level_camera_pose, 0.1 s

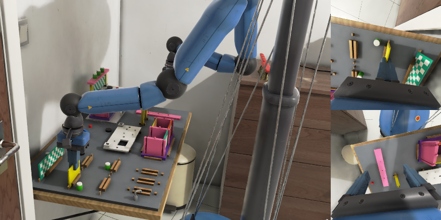R 69 620 1631, 0 100 0, -20 0 -98, 94. L -261 700 1089, 0 100 0, -98 0 18, 3. Base. Camera 1536, 3 40 92, 100 -7 0
R517655658500600500480500402094 L435675522500600500402500518003 B500500500

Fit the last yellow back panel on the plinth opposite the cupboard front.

L435670522500600500402500518000
